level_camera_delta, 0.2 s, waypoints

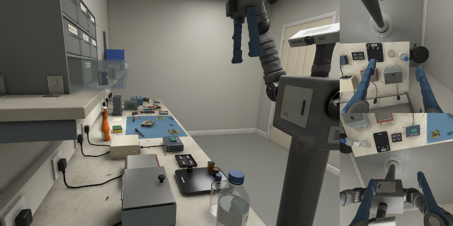R 329 -143 923, 0 100 0, -20 0 98, 124. L 215 -32 574, 10 99 -11, -1 -11 -99, 121. Camera 485, 0 24 97, 100 -2 0

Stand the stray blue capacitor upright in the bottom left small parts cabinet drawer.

R500500500 L499574535487531483487
